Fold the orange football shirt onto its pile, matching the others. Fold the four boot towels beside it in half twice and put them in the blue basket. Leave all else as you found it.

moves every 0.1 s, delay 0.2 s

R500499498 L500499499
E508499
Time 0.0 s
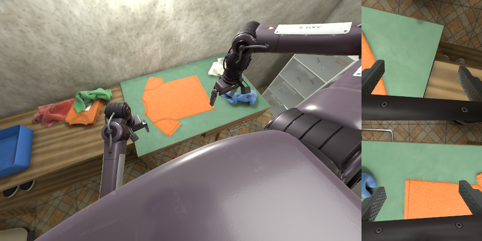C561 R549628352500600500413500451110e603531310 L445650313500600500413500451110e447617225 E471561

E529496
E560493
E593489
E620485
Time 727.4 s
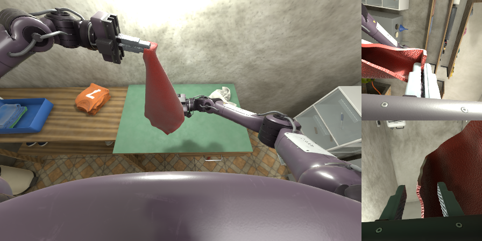C560 R473634350401494492509500400047e574590292 L478553340598517492517402505003e376548269 E500560

hold
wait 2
R503499499
hold
R503499498
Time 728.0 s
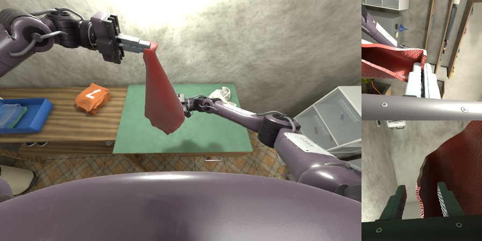C560 R473634350401494492509500400047e575590292 L478553340598517492517402505003e376548269 E500560

hold
hold
R501499499500500500474
hold
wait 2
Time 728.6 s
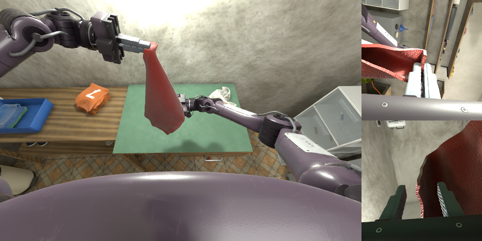C560 R473634350401494492508500400047e575590292 L478553340598517492517402505003e376548269 E500560

hold
hold
R501499498501500501488
hold
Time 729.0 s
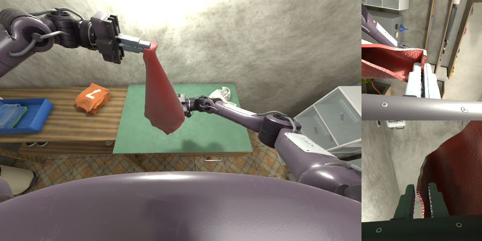C560 R473634350401494492509500400021e575590292 L478553340598517492517402505003e376548269 E500560

R501499499500500500497
hold
hold
hold
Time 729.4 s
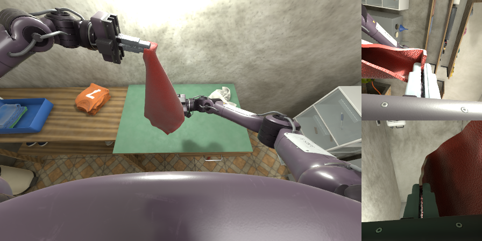C560 R473634350401493491509500400003e574590292 L478553340598517492517402505003e376548269 E500560

hold
hold
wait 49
R505498499501501499500 L501499498500498501500
R508497501501501498500 L500499499499495501500
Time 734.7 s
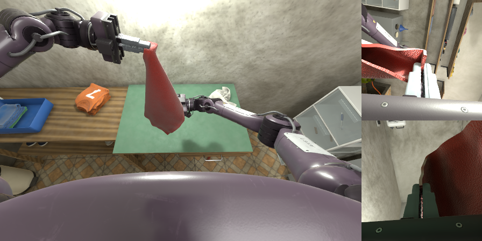C560 R473634350401493491509500400003e574590292 L478553340598517492517402505003e376548269 E500560

R510496502502502497500 L500499498499493502500e496497492
R510497501502502497500 L500500498499493502500
R511497501502502497500 L499500499499493502500
R511497502502502497500 L498500499499492502500
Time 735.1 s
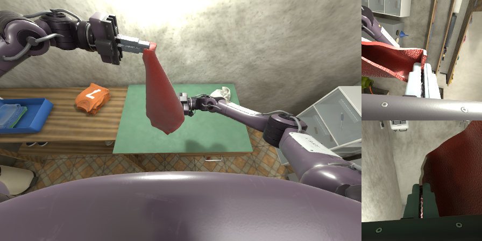C560 R477633351400498494506503400003e579589292 L477553340598519502519402508003e374548265 E500560

R511496503502502497500 L498500500499492502500
R511496502502502496500 L498500499499491502500
R512496502503502496500e511489502 L497501499499491503500
R513496502503503496500 L497501499499491503500
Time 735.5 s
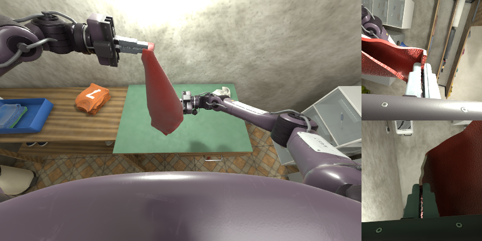C560 R481632353400503497503505400003e585586291 L476553340597522512520403512003e372547259 E500560

R513496502503503496500 L497500500499490502500
R513496502503503495500 L496500500498489502500
R513495501503503495500 L495500500498489503500
R513495501503503495500 L494501499498489503500
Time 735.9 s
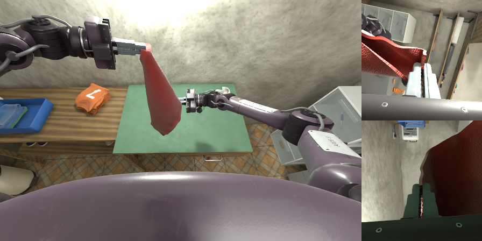C560 R487630354401511502499510401003e591582291 L473554341592526528521404518003e370546254 E500560

R512495502503503495500 L494501499498489503500
R512495502503503495500 L494501500498489503500
R512495502503503495500 L493501500498488503500
R512495501503503495500 L492502500498488503500
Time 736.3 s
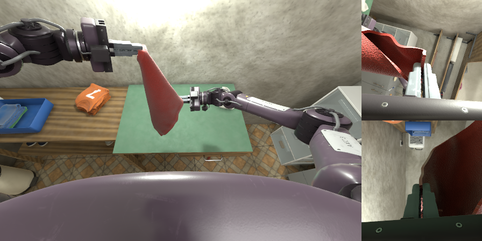C560 R491629356402518507495514401003e597578289 L471555341586530541522405524003e369545248 E500560

R512495501504504493500 L491503500498489503500
R513495501506505491500 L491504500498489502500
R513494500506506491500 L490505500498490502500
R513494499506506490500 L488507500498490503500
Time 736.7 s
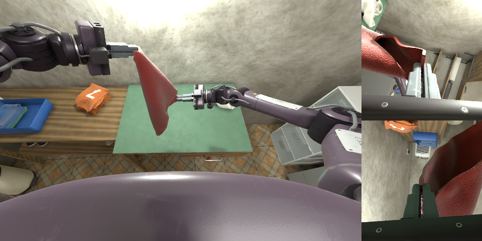C560 R497627357406529516491522403003e603573287 L466557342575535556520407531003e368543243 E500560

R513493499506506490500 L487510500499490503500
R513494499506506490500 L486512500499489502500
R513494498506506490500 L485513500498489502500
R512493497506506490500 L485514500498490502500
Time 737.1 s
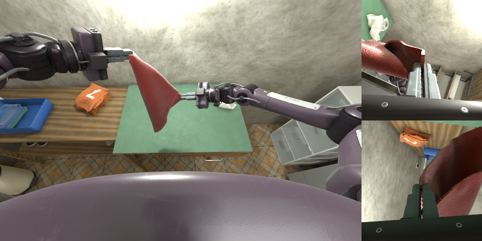C560 R502624357412539526486531406003e609567284 L460561343566538565518408535003e368542238 E500560

R511493496506506490500 L485515501498490503500
R510494496506506490500 L485516500498489503500
R509494496506506490500 L485516500498489502500
R508494496506506490500 L485516499498489502500
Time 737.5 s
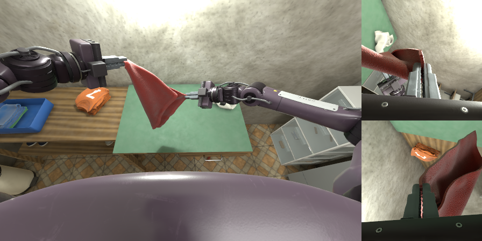C560 R507622356422550538483542411003e614563280 L453567344553542573516410540003e368542234 E500560

R507495495506506490500 L486516498498490502500
R505495495506506490500 L486516498498491502500
R504496494506506490500 L487516498499492502500
R503496494506506490500 L488516497499492502500
